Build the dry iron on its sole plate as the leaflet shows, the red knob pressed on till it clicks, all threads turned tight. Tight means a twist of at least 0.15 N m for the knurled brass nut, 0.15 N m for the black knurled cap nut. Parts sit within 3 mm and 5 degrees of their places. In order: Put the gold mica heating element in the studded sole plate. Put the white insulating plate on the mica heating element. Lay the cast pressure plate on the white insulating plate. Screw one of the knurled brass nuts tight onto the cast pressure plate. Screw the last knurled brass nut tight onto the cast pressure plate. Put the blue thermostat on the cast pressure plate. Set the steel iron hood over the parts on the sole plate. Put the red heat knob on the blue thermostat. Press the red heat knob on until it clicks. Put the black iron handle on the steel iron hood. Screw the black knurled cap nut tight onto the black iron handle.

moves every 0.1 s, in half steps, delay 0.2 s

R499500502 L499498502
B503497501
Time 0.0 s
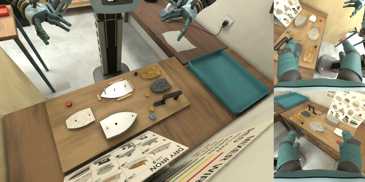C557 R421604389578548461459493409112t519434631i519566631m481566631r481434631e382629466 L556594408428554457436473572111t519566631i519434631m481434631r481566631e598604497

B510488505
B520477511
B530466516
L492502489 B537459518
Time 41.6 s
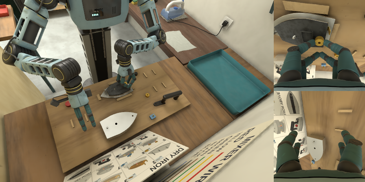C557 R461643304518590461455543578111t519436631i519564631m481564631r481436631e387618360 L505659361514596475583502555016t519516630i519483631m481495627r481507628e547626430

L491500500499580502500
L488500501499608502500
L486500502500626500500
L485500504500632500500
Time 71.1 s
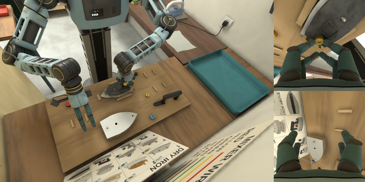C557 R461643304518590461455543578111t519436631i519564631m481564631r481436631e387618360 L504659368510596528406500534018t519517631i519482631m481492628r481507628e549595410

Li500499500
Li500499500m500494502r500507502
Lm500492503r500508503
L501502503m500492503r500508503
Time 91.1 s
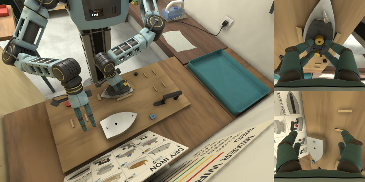C557 R461643304518590461455543578111t519436631i519564631m481564631r481436631e387618360 L490658359518596522423500563027t518522631i519478631m481478631r481522631e532596403

L485500504500350500500
L485498499500348500500e542536528
L487498496500348500500
L487498494500348500500
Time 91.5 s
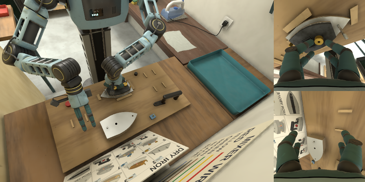C557 R461643304518590461455543578111t519436631i519564631m481564631r481436631e387618360 L487658360494596528402500481027t518522631i519478631m481478631r481522631e537600406

L489500490500350500500
L493500487500350500500
L496498487500350500500
L500498487499348502500e530532538
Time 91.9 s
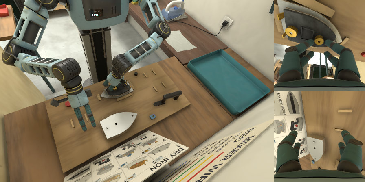C557 R461643304518590461455543578111t519436631i519564631m481564631r481436631e387618360 L485658359476596516443500418027t518522631i519478631m481478631r481522631e544605411

L502498487499348502500e519534534
L506498487499348502500
L510500489499350502500
L512502490499360502500t500495500i500505500m500504500r500496500
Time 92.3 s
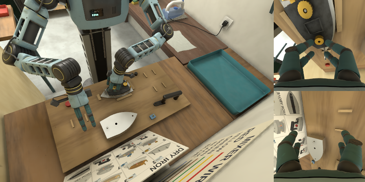C557 R461643304518590461455543578111t519436631i519564631m481564631r481436631e387618360 L484658355473596492527499404027t518522631i519478631m481478631r481522631e550610417

L512506495499376502500
L508506497499426502500t500495500m500504500r500496500
L499504502500498500500t501499500i500501500m500501500r500500501
L495502506500566500500t501496498i500505498m500504498r500496498
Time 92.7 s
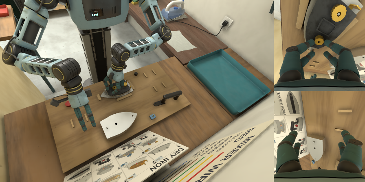C557 R461643304518590461455543578111t519436631i519564631m481564631r481436631e387618360 L486659353489596473592500461021t518518631i519481631m481481631r481519631e547615420

L490502511500614500500t500492497i500510496m500509497r500491497
L490500515500638500500t500491496i500513495m500511496r500488495
L490498515500646500500t500492497r500491497
L493498519500650500500t500492497i500513496
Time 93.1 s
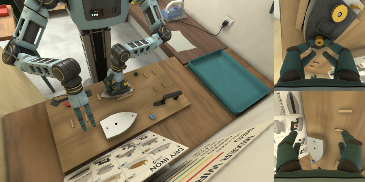C557 R461643304518590461455543578111t519436631i519564631m481564631r481436631e387618360 L485659353483596477579500439018t519517631i519482631m481485629r481515630e549614420

L497496519499650502500t500492498
L502498519499650502500
L504498518500650500500
L507498517500650500500
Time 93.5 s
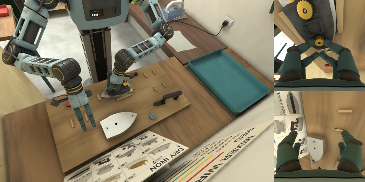C557 R461643304518590461455543578111t519436631i519564631m481564631r481436631e387618360 L484660356471596498506500400017t519516630i519483631m481492627r481507627e549608416

L510498516500650500500
L513498513500650500500
L517498511500650500500e446476469
L517498506500650500500
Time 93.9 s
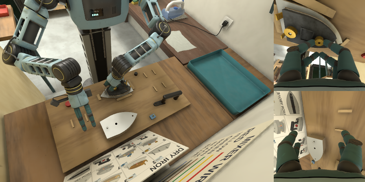C557 R461643304518590461455543578111t519436631i519564631m481564631r481436631e387618360 L485660360483596523420500440017t519516630i519482631m481492627r481507627e540601408

L519498503500650500500
L518498500500648500500
L518498496500648500500
L513498491500650500500
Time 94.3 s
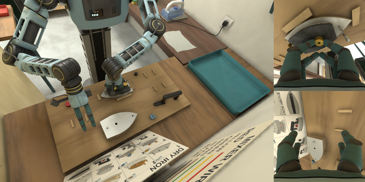C557 R461643304518590461455543578111t519436631i519564631m481564631r481436631e387618360 L488659360503596529401500511017t519516631i519482631m481492627r481507627e534598404

L513498488500650500500
L509498487500650500500
L505498485500648500500i501513495
L501498485500648500500i501512495
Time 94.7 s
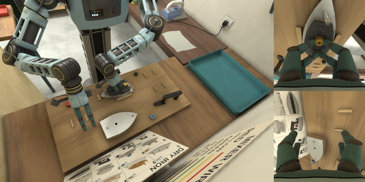C557 R461643304518590461455543578111t519436631i519564631m481564631r481436631e387618360 L491659359524596516445500583017t519516631i519483631m481492627r481507627e532594403

L496498485500648500500i501512495e538474508
L496498487500642500500i502512495e545480513
L492498489500628500500i502512496
L495498493500596500500t500496499i501506498
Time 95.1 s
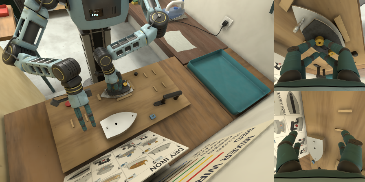C557 R461643304518590461455543578111t519436631i519564631m481564631r481436631e387618360 L492660355527596489538500592017t519517631i519484631m481492627r481507627e539588403

L495498497500558500500t499500500i500501500m500499500r500499500
Lt500502500i500498500m500498500r500502500
Lt500504500i500496500m500496501r500505501
Lt500504500m500496501
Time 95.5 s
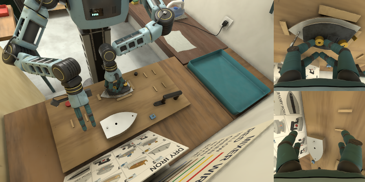C557 R461643304518590461455543578111t519436631i519564631m481564631r481436631e387617360 L490659353518595477578500562018t519517631i519483631m481492627r481507627e543586405

Lm500497500
Lt500501500m500494502r500506502
Li500499500m500492502r500508502
L503498504500496500500m500492503r500508503
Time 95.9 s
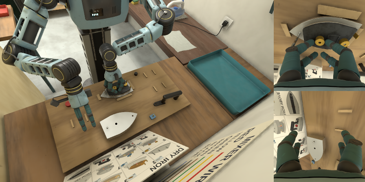C557 R461643304518590461455543578111t519436631i519564631m481564631r481436631e387617360 L490659353518596476580500559026t519522631i519479631m481488628r481511628e543586405

L504496504500472500500m500494502r500506502
L507492508500442500500r500504501
L507492513500406500500m500498501
L508494515500380500500r500502500
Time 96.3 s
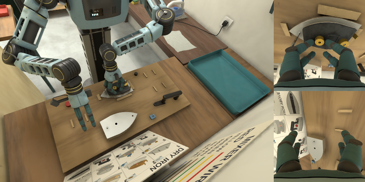C557 R461643304518590461455543578111t519436631i519564631m481564631r481436631e387617360 L491659353519596478575500566027t519522631i519478631m481480630r481519631e542586404

L507496517500366500500m500499500
L504498520500360500500m500499500
L499498520500360500500
L496500521500360500500
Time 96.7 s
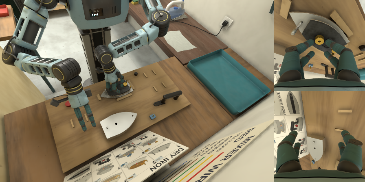C557 R461643304518590461455543578111t519436631i519564631m481564631r481436631e387617360 L492658356529596495517500598027t519522631i519478631m481479631r481522631e536589403

L494498517500360500500e481532502
L492498516500360500500
L489500513501360498500
L487500512501360498500
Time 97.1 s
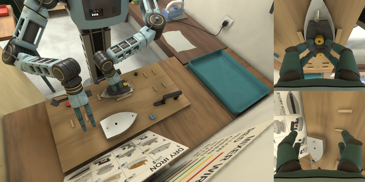C557 R461643304518590461455543578111t519436631i519564631m481564631r481436631e387617360 L491658359524596515448499586027t519522631i519478631m481478631r481522631e533592402

L485500508501360498500
L486500506500360500500
L486498502498358499500
L487498498500358500500
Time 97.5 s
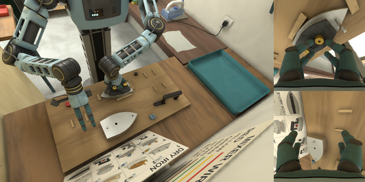C557 R461643304518590461455543578111t519436631i519564631m481564631r481436631e387618360 L488658360503596530401500511027t519522631i519478631m481478631r481522631e535598405

L487498494500358500500
L488500492500360500500e543534535
L491500491500360500500
L495500488502360501500
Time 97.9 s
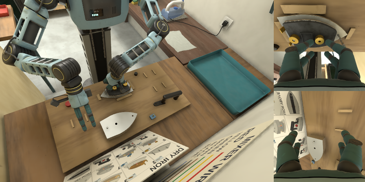C557 R461643304518590461455543578111t519436631i519564631m481564631r481436631e387618360 L486658360483596524418500442027t519522631i519478631m481478631r481522631e541601408

L497498487502358501500
L500498487502358501500
L502498487500358500500
L506498487500360500500e509528522
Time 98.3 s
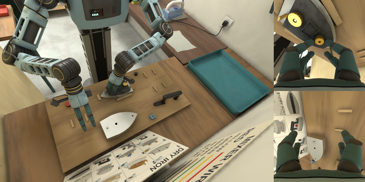C557 R461643304518590461455543578111t519436631i519564631m481564631r481436631e387618360 L484658357471596504486500401027t519522631i519478631m481478631r481522631e548607415

L507498490499360502500
L512500490500358500500
L514500494500358500500
L515500496500360500500t500495500i500505500m500505500r500496500
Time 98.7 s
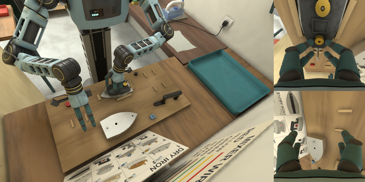C557 R461643304518590461455543578111t519436631i519564631m481564631r481436631e387618360 L485658354479596480571500429027t519522631i519478631m481478631r481522631e550612419

L513502500498376499500
L511506501498402499500t500495500i500505500m500505500r500496500
L504506502498468499500t500499500i500501500m500501500r500498500
L496504503500536500500t500497499i500505498m500504499r500496499
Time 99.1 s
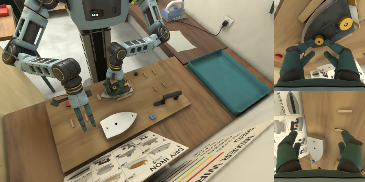C557 R461643304518590461455543578111t519436631i519564631m481564631r481436631e387618360 L488658353497596472600500491021t519519631i519481631m481481631r481520631e546615419

L491502504500596500500t500493497i500510496m500509496r500492497
L487500507499628502500t500491496i500513495m500512495r500489496
L486500511499644502500t500492497
L487498513499650502500i500514495m500506498r500494498
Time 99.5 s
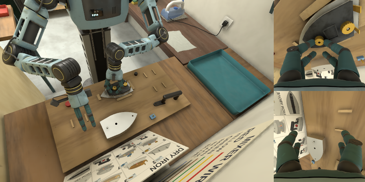C557 R461643304518590461455543578111t519436631i519564631m481564631r481436631e387618360 L487659352495596472598500480018t519517631i519482631m481488629r481514629e548614419

L489498517499650502500
L493498519499650502500t500492498m500501500
L497498519500650500500i500513496
L499498520500650500500
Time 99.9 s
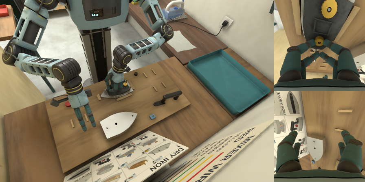C557 R461643304518590461455543578111t519436631i519564631m481564631r481436631e387618360 L484659355475596486549500413017t519517630i519483630m481494627r481508627e551609418

L504498520500650500500
L506498519501652503500
L512498517499652502500
L513498515499650502500
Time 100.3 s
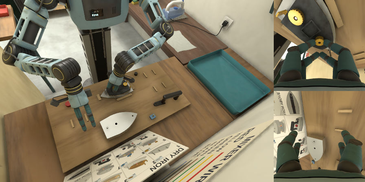C557 R461643304518590461455543578111t519436631i519564631m481564631r481436631e387618360 L484659358473596510464500407017t519517631i519483631m481494627r481508627e546604412

L516498513500650500500
L516498508500650500500
L518498504500650500500
L517498502500650500500
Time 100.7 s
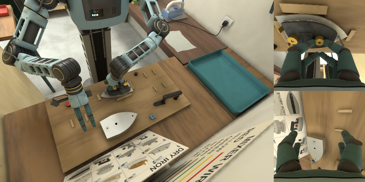C557 R461643304518590461455543578111t519436631i519564631m481564631r481436631e387618360 L486659360487596526410500457017t519517631i519484631m481494627r481508627e539600407

L517498497500650500500
L516498495499650502500e487480491
L513498491499650502500e498482495
L510498489500650500500
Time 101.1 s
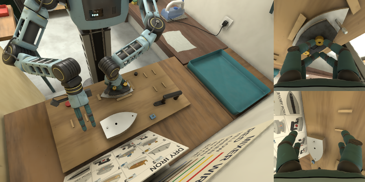C557 R461643304518590461455543578111t519436631i519564631m481564631r481436631e387618360 L490659360512596527409500542017t519517631i519483631m481494627r481508627e532595403

L506498487500650500500
L504498487500650500500
L500498487500648500500
L497498487500646500500
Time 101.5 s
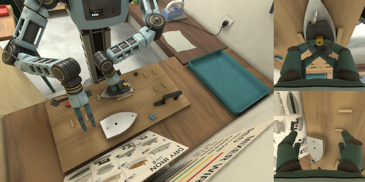C557 R461643304518590461455543578111t519436631i519564631m481564631r481436631e387618360 L492659357528596508474500597017t519517631i519483631m481494627r481508627e533592402

L495498488500634500500
L493498492500616500500t500494498i500510497r500499500
L496498496500578500500t500498499i500503499
Lt500501500i500499500m500499500r500501500
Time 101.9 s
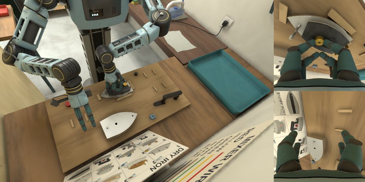C557 R461643304518590461455543578111t519436631i519564631m481564631r481436631e387618360 L491659354524596484556500583017t519517631i519483631m481494627r481508627e540586404

L499498502502514501500t500503500i500497500m500497500r500503500
Lt500505500i500496499m500495500r500505500
L501500503
Lt500502500i500498500m500493502r500506501
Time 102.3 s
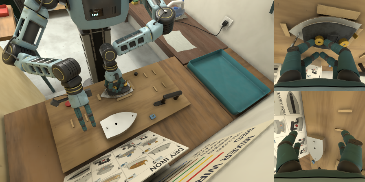C557 R461643304518590461455543578111t519436631i519564631m481564631r481436631e387618360 L490659353517596476580500559021t519518631i519481632m481493627r481509628e543584405

Lm500492503r500507502
Lm500491503r500507503
L503496504498484499500m500493502r500506502
L504494506498458499500r500504502
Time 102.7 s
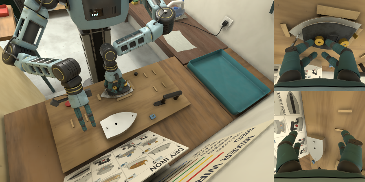C557 R461643304518590461455543578111t519436631i519564631m481564631r481436631e387618360 L490659353517596477581500559027t519522631i519478631m481484629r481516629e543585405

L506492510497424501500m500497501r500503501e479520494
L507492513497392501500e467526490
L508494515499372502500
L504496518500362500500
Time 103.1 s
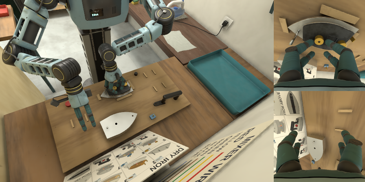C557 R461643304518590461455543578111t519436631i519564631m481564631r481436631e387618360 L491659354523596482562500579027t519522631i519478631m481479631r481521631e540587404

L502498519500360500500
L497498519500360500500
L496498518500360500500
L494500517500360500500
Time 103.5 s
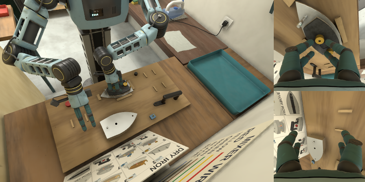C557 R461643304518590461455543578111t519436631i519564631m481564631r481436631e387618360 L492658356529596501497500600027t519522631i519478631m481478631r481521631e535590403

L490500515500360500500
L487500512500360500500
L487498509500360500500
L486498506500360500500e524534519
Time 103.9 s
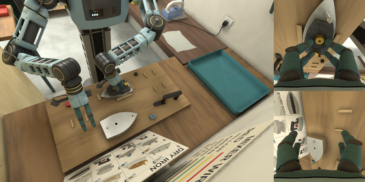C557 R461643304518590461455543578111t519436631i519564631m481564631r481436631e387618360 L491658359519596521425500566027t519522631i519478631m481478631r481521631e533594403

L485500504500360500500e533534523
L487500500500358500500
L487500496500358500500
L487498494500358500500
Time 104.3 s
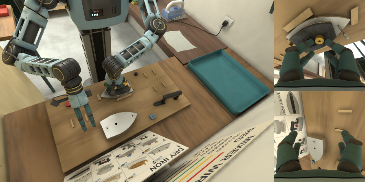C557 R461643304518590461455543578111t519436631i519564631m481564631r481436631e387618360 L488658360497596528400500491027t519522631i519478631m481478631r481521631e536599405

L490498493499360502500
L494498490499360502500
L496500489501360503500
L497500487501358503500
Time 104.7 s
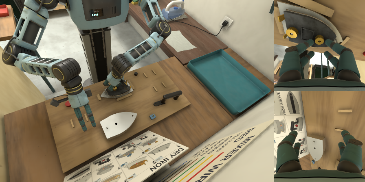C557 R461643304518590461455543578111t519436631i519564631m481564631r481436631e387618360 L485658359476596514448499415027t519522631i519478631m481478631r481521631e546604412

L500500487501358503500e522530531
L503498486499358502500e512530526
L508498488499360502500
L512498490499360502500
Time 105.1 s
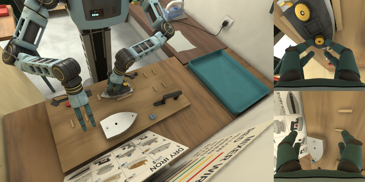C557 R461643304518590461455543578111t519436631i519564631m481564631r481436631e387618360 L484658355472596492527499404027t519522631i519478631m481478631r481522631e551609418

L513498493499360502500
L514498494499358502500
L514502498499368502500t500495500i500506500m500505500r500495500
L513506500499384502500
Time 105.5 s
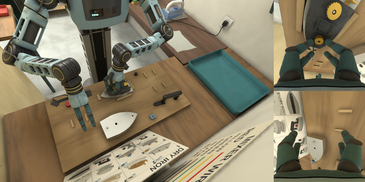C557 R461643304518590461455543578111t519436631i519564631m481564631r481436631e387618360 L486658353484596475583499445027t519522631i519478631m481478631r481522631e550612419

L507508504500432500500r500495500
L499504502500502500500t500499500i500503499m500502499r500498499
L494502504501568498500t500496499i500508497m500506498r500494498
L488502505500616500500t500493497i500512495m500510496r500490496
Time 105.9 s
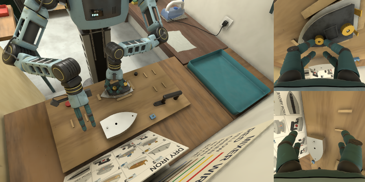C557 R461643304518590461455543578111t519436631i519564631m481564631r481436631e387618360 L488659352503595470599500511020t519518631i519482632m481483631r481517631e544616419

L487500509500638500500t500492497i500512495m500510496r500490496
L487500512500648500500t500491497i500514495m500509497r500491497
L488498514500650500500m500505499
L492498516500650500500r500497499
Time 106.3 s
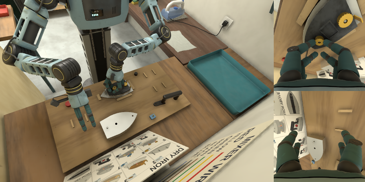C557 R461643304518590461455543578111t519436631i519564631m481564631r481436631e387618360 L486659353488596473591500459017t519517630i519483631m481490628r481509628e549613419

L496498518499650502500
L499498520499650502500
L502498519499650502500
L505498521500652500500
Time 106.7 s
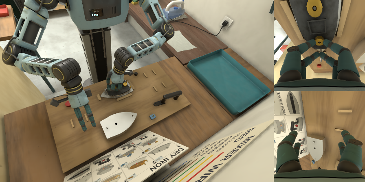C557 R461643304518590461455543578111t519436631i519564631m481564631r481436631e387618360 L484659355473596492528500404017t519516630i519483631m481493628r481507627e551608417

L509498518500652500500
L513498515500650500500
L513498513500650500500
L517498511500650500500
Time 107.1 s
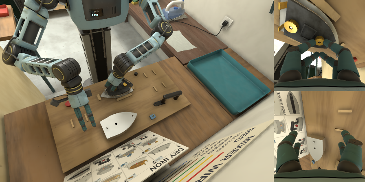C557 R461643304518590461455543578111t519436631i519564631m481564631r481436631e387618360 L485659359476596516444500417017t519517631i519483631m481493628r481507627e545603411

L517498506498650499500
L519498503498650499500
L519498498498650499500
L518498496501650498500
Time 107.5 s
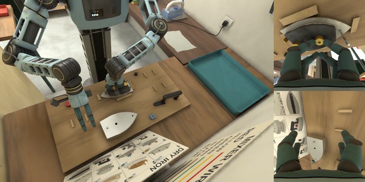C557 R461643304518590461455543578111t519436631i519564631m481564631r481436631e387618360 L488659360497596529401500489017t519517631i519483631m481493628r481507627e536598405

L515498492501650498500
L513498488501650498500e500480496
L509498487500650500500
L504498487500648500500
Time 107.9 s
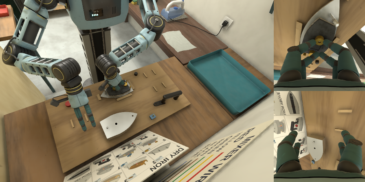C557 R461643304518590461455543578111t519436631i519564631m481564631r481436631e387618360 L491659359520596520428500570017t519517631i519484631m481493628r481507627e532593403

L501498485500648500500
L498498486500648500500
L496498487500642500500
L494498490498628499500
